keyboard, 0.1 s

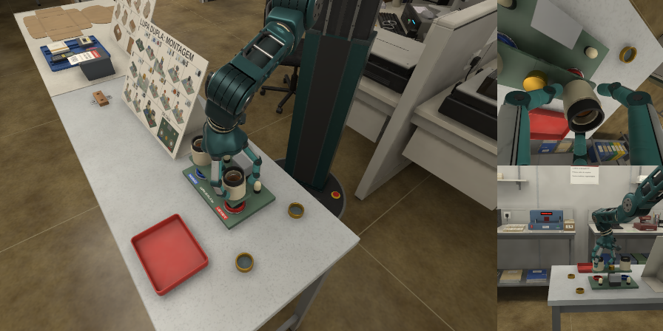R -28 488 408, 17 96 -23, 59 -28 -76, 63, tips 0 -40 152, 34 20 152, -34 20 152. Base. Camera 588, 1 73 69, 100 -1 0

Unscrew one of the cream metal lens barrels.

> f1 e12
